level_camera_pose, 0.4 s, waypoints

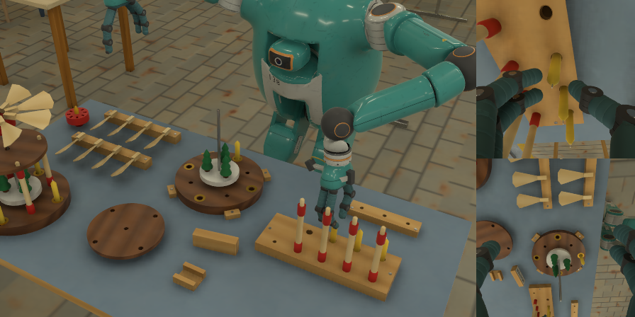R -287 569 1301, 4 100 -2, 49 0 87, 115, tips 0 -67 146, 12 65 146, -12 65 147. L 229 850 931, 7 98 -16, 71 6 71, 26, tips 0 22 145, 12 -21 147, -12 -21 147. Base. Camera 1709, 0 59 81, 100 0 0
R428642575504600498549500587115t500500500i500500500m500500500 L557712483507598484571506571026t500500500i500500500m500500500 B500500500

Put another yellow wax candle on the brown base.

R428642575504600498549500587116t500500499 L557718483507598483571507570026t500499500 B501500500
